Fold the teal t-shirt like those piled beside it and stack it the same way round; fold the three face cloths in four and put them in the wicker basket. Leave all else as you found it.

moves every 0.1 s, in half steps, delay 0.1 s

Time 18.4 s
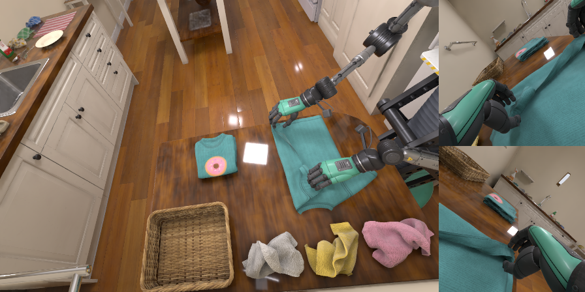C555 R529688389468595497406468492031t515524625i521570625m504570625r488571622l472572609e632650449 L550687326469595497595531507032t515476624i521430625m504430625r488429622l472427609e668650296

R502494500502496489500t500497500i500503500m500503500r500503500l500503500 L487490507502500487500i500498500m500498500r500498500l500498500
R502492498502496487500m500502500r500502500l500502500 L487492507501500485500t500503500i500498500m500497500r500498500l500498500
R502490498501494485500t500496500i500503500m500504500r500504500l500504500 L485492507501500485500t501503500i500497500m500497500r500497500l500497500
R501490496501494485500t500498500m500502500r500502500l500502500 L485492507501500485500r500498500
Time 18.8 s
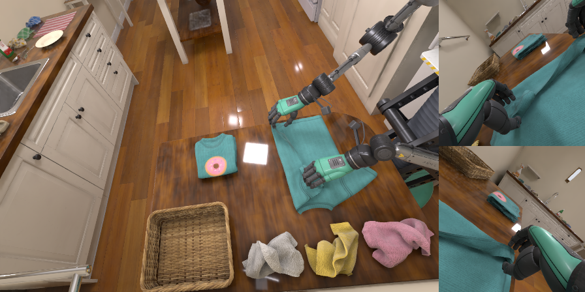C555 R529687389476597497404476489037t515521624i521573625m504573625r488573622l472575609e628648450 L548685328479598498597521508038t514479624i521427625m504427625r487426622l472425609e661650296

R502490498501494485500t500496500i500504500m500504500r500504500l500504500 L485494507501500484500t500504500i500496500m500497500r500497500l500497500
R504490497503494485500t500498500i500502500m500501500r500502500l500501500 L485494507501500482500t500502500i500498500
R502490498503494485500t500495500i500504500m500504500r500504500l500504500 L485494507502500481500t500504500i500496500m500496500r500496500l500496500
R501490496503494485500t500498500i500501500m500502500r500501500l500502500 L487496509503500483500t500502500i500498500m500498500r500498500l500498500
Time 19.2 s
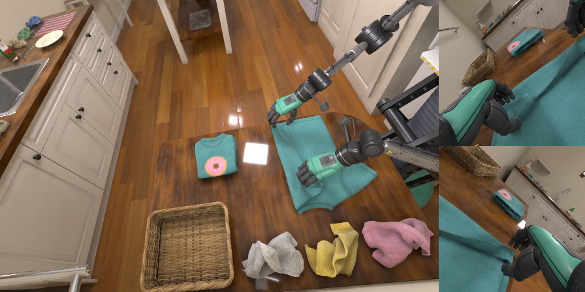C555 R530685388487599498402487484043t515518624i521576625m504576625r488577622l472579609e624646451 L545684329491600499599509508044t515483624i521424625m504424625r487423622l472421609e653650298

R501490496503494485500t500495500i500505500m500505500r500505500l500505500 L491498508502500481500t500505500i500496500m500496500r500496500l500496500
R503490495503494485500t500498500i500502500m500502500r500502500l500502500 L493500507502500479500t500502500i500498500m500498500r500498500l500498500
R504492497501494485500t500495500i500505500m500505500r500505500l500504500 L493502507502500479500t500504500i500496500m500496500r500496500l500496500
R502492498502494487500t500498500i500501500m500501500r500502500l500501500 L493508505502500477500t500502500i500498500m501498500r500498500l500498500
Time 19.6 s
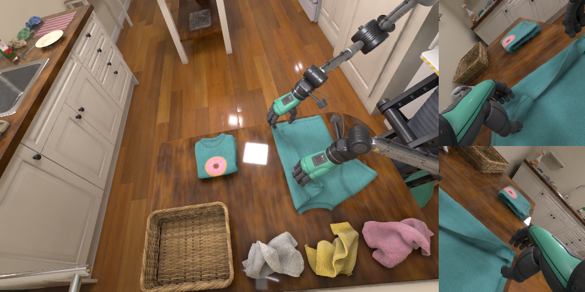C555 R531683387498600500402498479051t515514625i521580626m504580626r487581622l472583609e619644449 L544684331505600501600495508051t515486624i521420625m503420625r487420622l472417609e644650300

R502492498502496487500t500496500i500504500m500504500r500504500l500503500 L493512505502500477500t500504500i500496500m501496500r500496500l500496500
R501492496502496489500t500498500i500502500m500502500r500502500 L495514505502500479500t500502500i500498500m500498500r500498500l500499500
R502494498502496491500t500497500i500504500m500503500r500503500l501502500 L497512505501500484500t500504500i500497500m500496500r500496500l500497500
R502494498503496493500m500502500l500502500 L499510504500500490500m500498500
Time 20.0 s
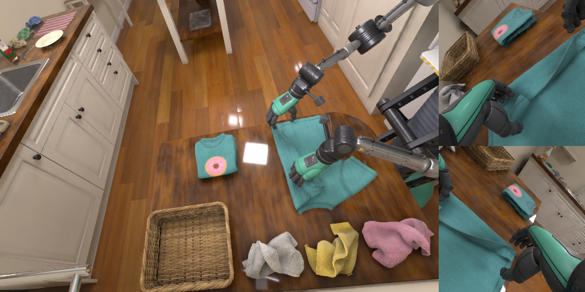C555 R532682387506600501403506476058t515510625i521583626m504584625r487584622l472586609e616643448 L543687332521598502597479508058t515489624i521417625m504417625r487416622l472414609e636648303

Rt500498500l500502500 L505506505r500498500
L513504504500500498500
L523502504
L529502505
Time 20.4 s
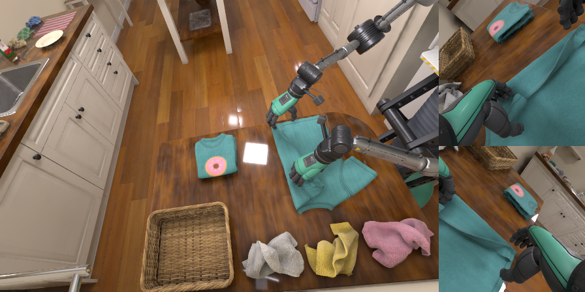C555 R532682387508600503404509475062t515508625i521586626m504585625r487586622l472588609e614642447 L545688333525597502597475508062t515492624i521415625m504415625r487414622l472412609e635648304

L535502503
L538502505
L536502505e528506486
L534502506
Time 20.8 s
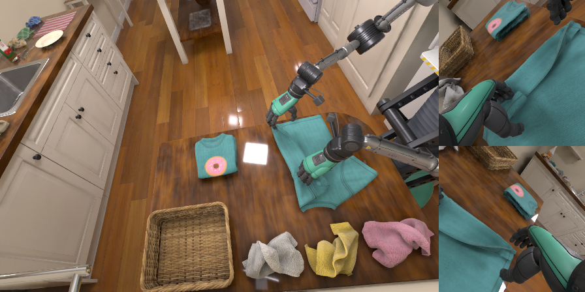C555 R532682387508600503404509475062t515508625i521586626m504585625r487586622l472588609e615642447 L552689334524597502597476508062t515492624i521415625m504415625r487414622l472412609e641649303

L533500504
L533500504
L533500504i499499500
L534500506
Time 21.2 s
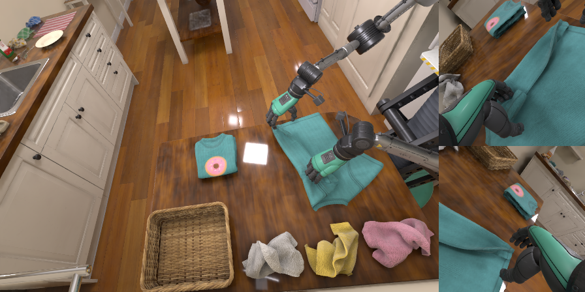C555 R532682387508600503404508475062t515508625i521586626m504585625r487586622l472588609e614642447 L559689335524597502597476508063t515492624i521415625m504415625r487414622l472412609e646650301

L532500506
L531500504i500500501
L529500505
L527500505i501501501
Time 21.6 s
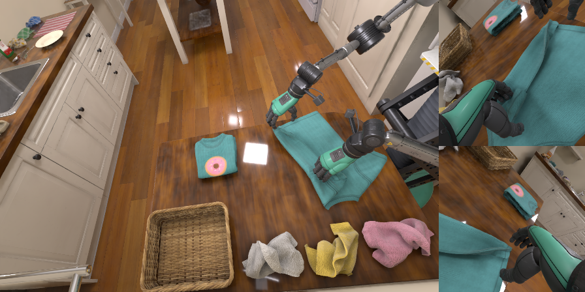C555 R532682387508600503404508475062t515508625i521586626m504585625r487586622l472588609e614642447 L566689336524597502597476508064t515492624i520413626m504415625r487414622l472412609e652651300

L527500503i501502500
L525500501
L521500502
L519500502500500500500
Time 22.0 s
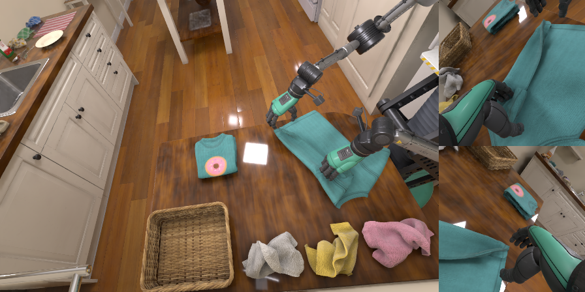C555 R532682387508600503404508475062t515508625i521586626m504585625r487586622l472588609e614642447 L571689337524597502597476508063t515492624i521415626m504415625r487414622l472412609e657651299

L516496501
L516492501500500502500i500501499
L514488499501500504500
L514484499499500504500i500499500
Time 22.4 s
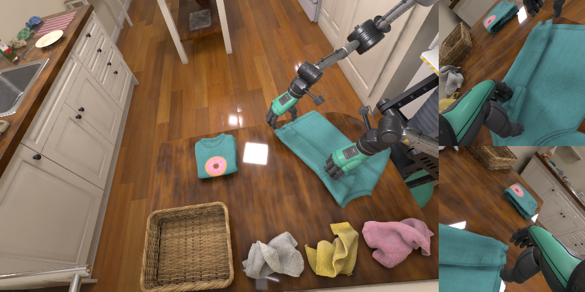C555 R532682387508600503404508475062t515508625i521586626m504585625r487586622l472588609e615642447 L575688337523597502597477508062t515492624i521415625m504415625r487414622l472412609e660651298

L512482500499500504500
L512482500499500506500
L510482500499500506500
L508482500499500504500
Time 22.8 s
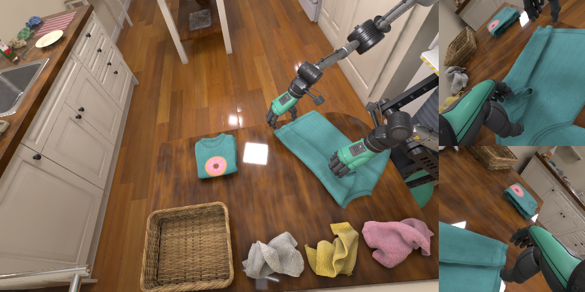C555 R532682387508600503404508475062t515508625i521586626m504585625r487586622l472588609e615642447 L577684337519598501598481508063t515492624i521414626m504415625r487414622l472412609e663650296

L508482498501500504500
L506484499501500504500
L506486499499500504500
L504488499499500504500
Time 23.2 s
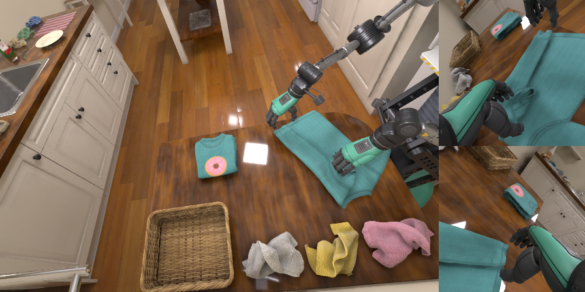C555 R532682387508600503404508475062t515508625i521586626m504585625r487586622l472588609e614642447 L578680337516599501598484508063t515492624i521414626m504415625r487414622l472412609e666650295

L504492499
hold
L500500500
hold
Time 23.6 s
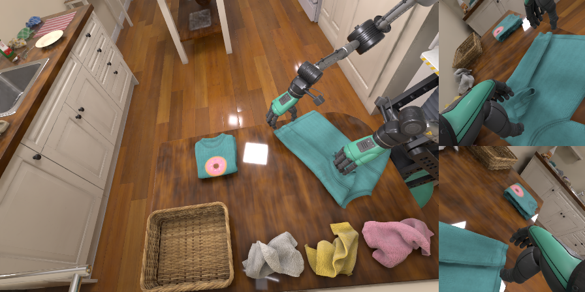C555 R532682387508600503404508475062t515508625i521586626m504585625r487586622l472588609e615642447 L579679336514599501599486508063t515492624i521414626m504415625r487414622l472412609e667650295

Lt500498500i500502500m500501500r500502500l500502500
R504502499 L495498493500498502500t500496500
R506504497500498500500 L489498486501494504500t500498500m500502500r500502500
R507508495500496502500 L486500478499490504500t500498500m500501500r500503500l500502500
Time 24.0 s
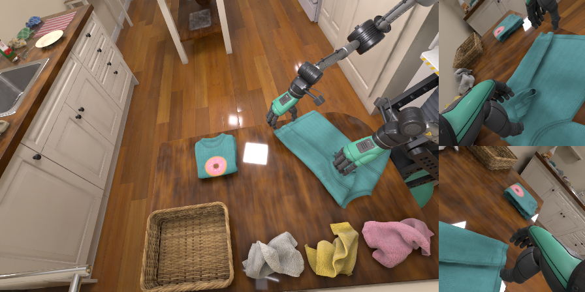C555 R532682386508600503404509475062t515508625i521586626m504585625r487586622l472588609e615642447 L578679336514599501599486509060t515490624i521416626m504415625r487416622l472414609e667649294

R507508495498494502500 L483500477499490506500t501490500i499505500m500503500r500506500l500505500
R509508494498494502500 L481500475499488506500t500498500i500502500r500502500l500501500
R509508494498494502500 L480502471499486506500t500496500i500505500m500505500r500505500l500504500
R511512494498492502500 L478502472499486506500t500497500i500505500m500505500r500505500l500504500
